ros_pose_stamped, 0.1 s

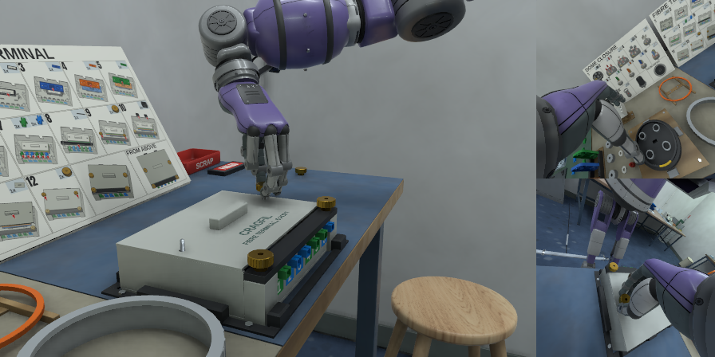R 422 -161 76, 0 0 -100, -78 63 0, 15, tips 15 32 124, 23 61 125, 6 63 125, -10 43 56. L 411 353 255, 0 0 -100, -100 0 0, 96, tips 15 12 123, 21 -106 124, 4 -106 125, -13 -107 122. Base. Camera 156 400 245, 41 -88 -25, -91 -42 -1
right_pose: {position: {x: 0.4222, y: -0.1605, z: 0.0762}, orientation: {x: 0.431, y: -0.903, z: 0.000, w: 0.000}}
right_gripper: {position: 0.0147}
right_thumb: {thumb_x: 0.0151, thumb_y: 0.0323, thumb_z: 0.1242}
right_index: {index_x: 0.0234, index_y: 0.0608, index_z: 0.1250}
right_middle: {middle_x: 0.0059, middle_y: 0.0632, middle_z: 0.1250}
right_ring: {ring_x: -0.0104, ring_y: 0.0434, ring_z: 0.0556}
left_pose: {position: {x: 0.4114, y: 0.3530, z: 0.2550}, orientation: {x: -0.707, y: 0.707, z: 0.000, w: 0.000}}
left_gripper: {position: 0.0960}
left_thumb: {thumb_x: 0.0150, thumb_y: 0.0120, thumb_z: 0.1231}
left_index: {index_x: 0.0211, index_y: -0.1057, index_z: 0.1242}
left_middle: {middle_x: 0.0039, middle_y: -0.1062, middle_z: 0.1253}
left_ring: {ring_x: -0.0126, ring_y: -0.1069, ring_z: 0.1215}
base: {forward: 0.0000, left: 0.0000, turn_left: 0.000}

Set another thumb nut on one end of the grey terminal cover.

right_pose: {position: {x: 0.4222, y: -0.1605, z: 0.0722}, orientation: {x: 0.431, y: -0.902, z: 0.000, w: 0.000}}
right_gripper: {position: 0.0002}
right_thumb: {thumb_x: 0.0160, thumb_y: 0.0425, thumb_z: 0.1212}
right_index: {index_x: 0.0229, index_y: 0.0570, index_z: 0.1238}
right_middle: {middle_x: 0.0058, middle_y: 0.0567, middle_z: 0.1224}
right_ring: {ring_x: -0.0104, ring_y: 0.0430, ring_z: 0.0556}
left_pose: {position: {x: 0.4115, y: 0.3529, z: 0.2550}, orientation: {x: -0.707, y: 0.707, z: 0.001, w: 0.000}}
base: {forward: 0.0000, left: -0.0002, turn_left: 0.000}
